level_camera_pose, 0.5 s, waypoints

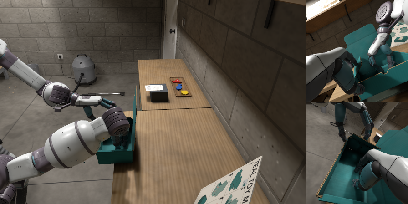R -146 685 740, -3 100 -3, 10 3 99, 25, tips 21 35 153, 30 80 154, 6 81 154. L -224 617 864, 56 82 -9, -83 56 -9, 77, tips 21 -9 153, 29 -107 154, 6 -106 154. Base. Camera 1568, 1 51 86, 100 -1 0
R464671435497600497510503599025t500500500i500500500m500500500 L444654466556582491417556491077t500500500i500500500m500500500 B500500500

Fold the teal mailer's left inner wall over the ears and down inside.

R463674435496600496510504599034i501507502m499508504 L447658463527596501404527506073t501497501i502501501
